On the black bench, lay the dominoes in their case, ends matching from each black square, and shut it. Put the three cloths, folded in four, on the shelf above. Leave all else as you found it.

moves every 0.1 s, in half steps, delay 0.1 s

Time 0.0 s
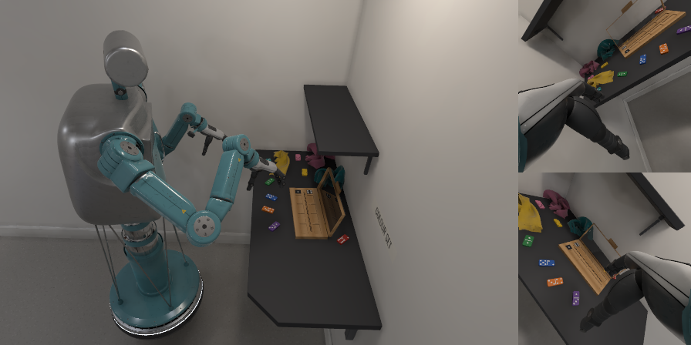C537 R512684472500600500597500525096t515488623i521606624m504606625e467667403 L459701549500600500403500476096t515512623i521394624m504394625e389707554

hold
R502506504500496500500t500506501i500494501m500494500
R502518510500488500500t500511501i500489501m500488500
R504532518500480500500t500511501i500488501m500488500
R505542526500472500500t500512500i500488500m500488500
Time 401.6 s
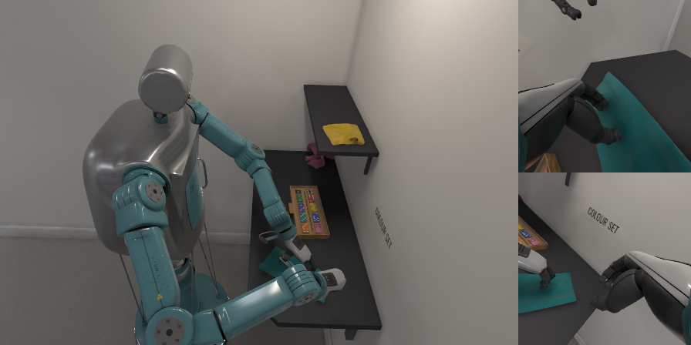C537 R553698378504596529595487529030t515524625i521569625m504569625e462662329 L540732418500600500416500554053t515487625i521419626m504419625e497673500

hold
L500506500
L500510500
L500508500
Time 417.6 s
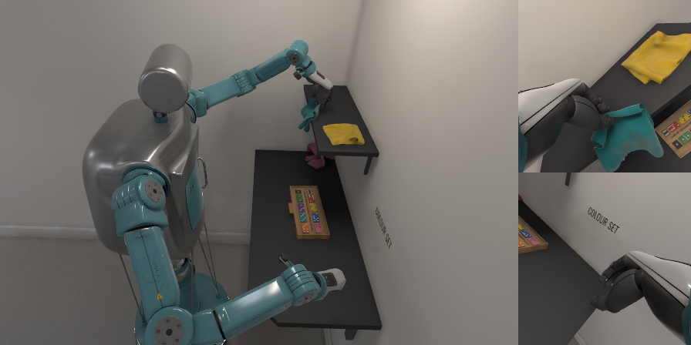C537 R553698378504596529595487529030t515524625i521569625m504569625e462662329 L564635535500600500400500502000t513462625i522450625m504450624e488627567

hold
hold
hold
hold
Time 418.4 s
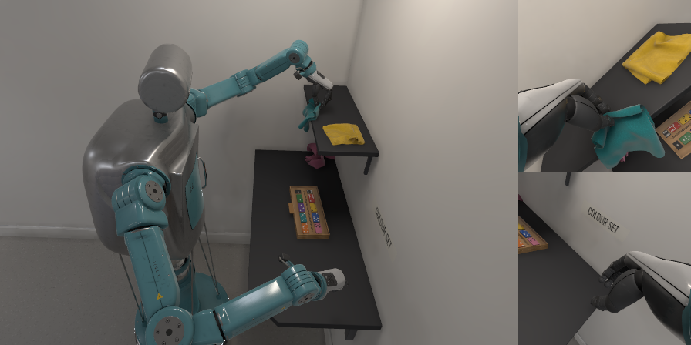C537 R553698378504596529595487529030t515524625i521569625m504569625e462662329 L564635535501600500400501502000t513462625i522450625m504450624e488627567

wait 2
L507502501499500503500
L515504500501500506500
L526504499500500509500
L532506499500500511500
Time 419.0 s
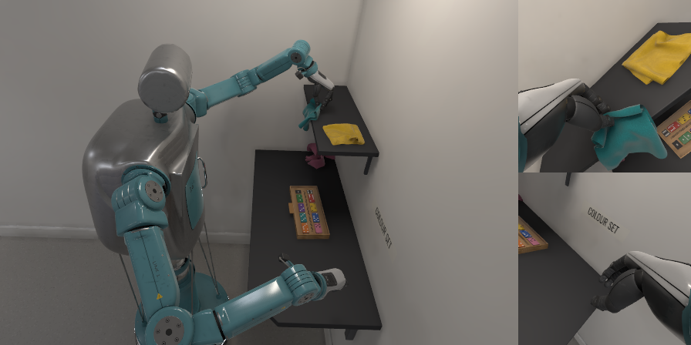C537 R553698378504596529595487529030t515524625i521569625m504569625e462662329 L565636535498600500400498502000t513462625i522450625m504450624e489627565

L535506500501500513500
L537506499501500513500
L537506499500500511500
L535506500501500508500
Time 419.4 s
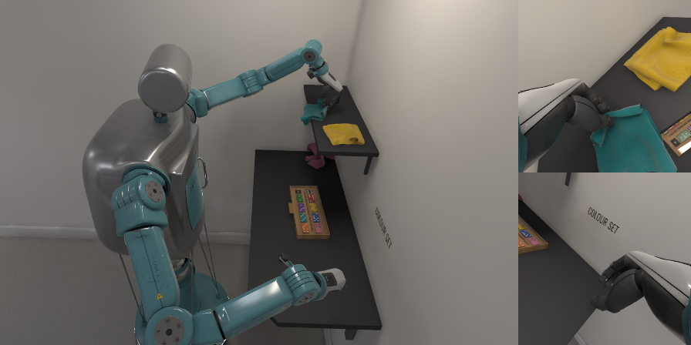C537 R553698378504596529595487529030t515524625i521569625m504569625e462662329 L572637535489599500401489502000t513462625i522450625m504450624e496624557

L535504500
L535504500501500502500
L535504500499500503500
L534504498499500503500
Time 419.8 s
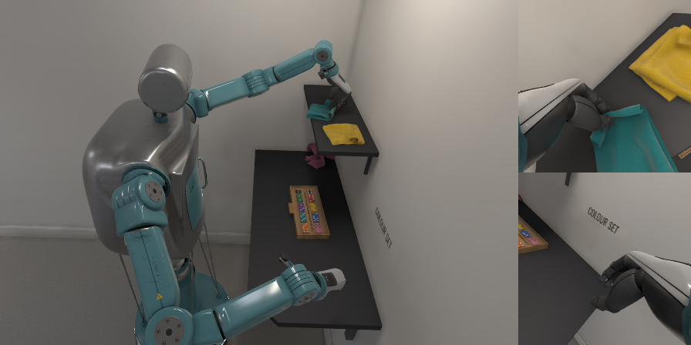C537 R553698378504596529595487529030t515524625i521569625m504569625e462662329 L580638535485599500401485503000t513462625i522450625m504450624e501620549

L528504498501500502500
L520504500
hold
hold
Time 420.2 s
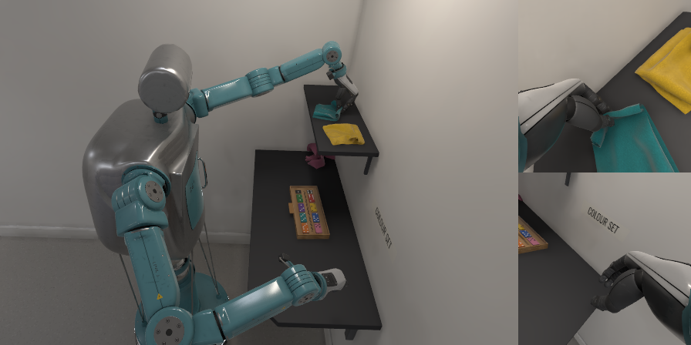C537 R553698378504596529595487529030t515524625i521569625m504569625e462662329 L586638535483598500402483503000t513462625i522450625m504450625e505615540

hold
Li495528484
Lt506467484i497519490m501507496
Lt503489495i499498499m500495499
Lt502506499i499488500m500487501
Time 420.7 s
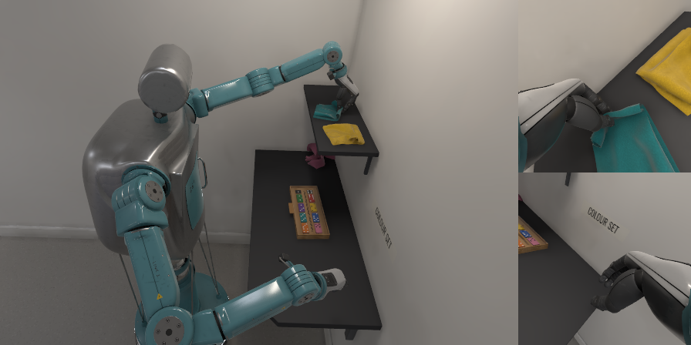C537 R553698378504596529595487529030t515524625i521569625m504569625e462662329 L586638535483599500401483503000t513462625i522450625m504450625e505615540

Lt502509500i499486500m499487501
L502500499t501513501i499488499m500489501
Lt500507501i500495500m500496500
Lt500502500m501500500
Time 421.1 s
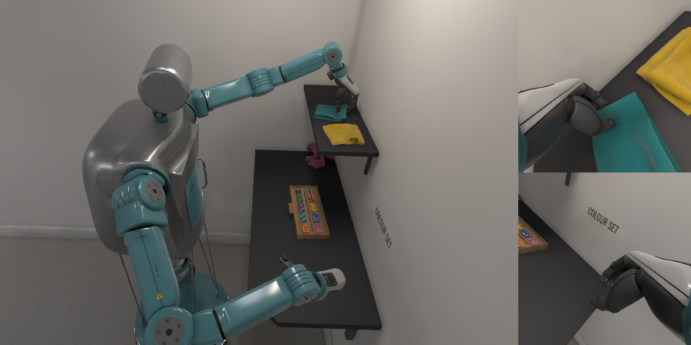C537 R553698378504596529595487529030t515524625i521569625m504569625e462662329 L586639535483599500401483503017t515468624i521437625m504436625e505615540

Lt500499500i500502500m500502500
L500496500501498493500
L500494500501498487500i500501500
hold
